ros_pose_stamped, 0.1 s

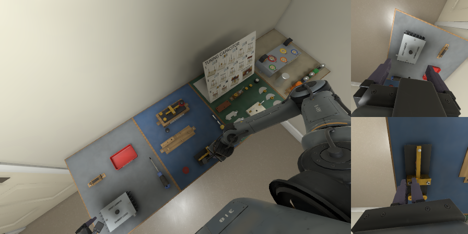R 177 -281 59, 0 0 -100, 99 15 0, 15. L 221 325 219, 11 -9 -99, 99 14 10, 94. Base. Head -36 69. Camera 205 -33 957, 29 -22 -93, -59 -81 0
right_pose: {position: {x: 0.1767, y: -0.2807, z: 0.0587}, orientation: {x: -0.654, y: -0.757, z: 0.001, w: 0.001}}
right_gripper: {position: 0.0146}
left_pose: {position: {x: 0.2209, y: 0.3247, z: 0.2190}, orientation: {x: 0.657, y: 0.750, z: 0.004, w: 0.072}}
left_gripper: {position: 0.0940}
base: {forward: 0.0000, left: 0.0000, turn_left: 0.000}
head: {pan: -0.635, tilt: 1.198}

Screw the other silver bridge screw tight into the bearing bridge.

right_pose: {position: {x: 0.1769, y: -0.2803, z: 0.0587}, orientation: {x: -0.656, y: -0.755, z: 0.001, w: 0.001}}
right_gripper: {position: 0.0000}
left_pose: {position: {x: 0.2211, y: 0.3247, z: 0.2190}, orientation: {x: 0.657, y: 0.750, z: 0.004, w: 0.072}}
base: {forward: 0.0001, left: 0.0001, turn_left: 0.000}
head: {pan: -0.633, tilt: 1.198}
